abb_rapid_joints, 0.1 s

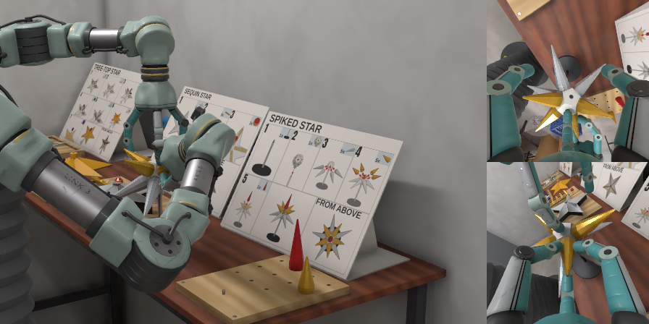R joints 33 42 -22 110 -109 78 -91, 502 -133 190, 28 86 -43, 41 -51 -75, 18, tips 0 -18 145, 15 9 145, -14 8 146. L joints 96 4 -90 67 -119 111 22, 553 -36 206, -2 -4 -100, 100 -9 -1, 112, tips 0 65 146, 57 -32 146, -53 -31 146. Torso joints 382. Base. Camera -463 -1342 595, 68 69 -25, 72 -70 0
T_ROB_R: MoveAbsJ [32.9,41.6,-21.5,110.3,-109.5,78.5,-90.8], vmax, fine, tool0;
T_ROB_R: g_MoveTo 18.4;
T_ROB_R: Set_thumb [0.0,-17.9,145.4];
T_ROB_R: Set_index [15.0,8.7,145.0];
T_ROB_R: Set_middle [-14.4,7.7,145.6];
T_ROB_L: MoveAbsJ [95.6,3.9,-89.8,66.9,-119.3,111.2,22.0], vmax, fine, tool0;
T_ROB_L: g_MoveTo 111.7;
T_ROB_L: Set_thumb [0.0,64.7,146.5];
T_ROB_L: Set_index [56.5,-32.4,146.5];
T_ROB_L: Set_middle [-53.2,-31.2,146.3];
Set_torso [381.8];
Set_base [0.0,0.0,0.0];

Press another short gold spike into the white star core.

T_ROB_R: MoveAbsJ [33.4,40.4,-22.7,109.5,-110.5,78.3,-90.5], vmax, fine, tool0;
T_ROB_R: g_MoveTo 15.9;
T_ROB_R: Set_thumb [0.0,8.1,129.4];
T_ROB_R: Set_index [-16.0,-9.3,120.0];
T_ROB_R: Set_middle [17.6,-11.1,119.8];
T_ROB_L: MoveAbsJ [95.3,3.0,-91.4,66.9,-120.8,110.9,22.8], vmax, fine, tool0;
T_ROB_L: g_MoveTo 108.4;
T_ROB_L: Set_index [56.1,-33.0,146.3];
T_ROB_L: Set_middle [-50.2,-28.2,149.3];
Set_base [0.1,0.1,0.0];
